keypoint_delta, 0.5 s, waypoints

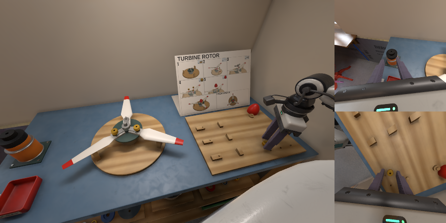R 406 454 321, 0 100 0, 38 0 93, 43. L -490 267 190, -43 67 61, 82 0 58, 43. Base. Head -28 42. Camera 493, 0 67 74, 100 0 0

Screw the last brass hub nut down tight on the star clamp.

R500505500516501537486501463 L500500500 B500500500
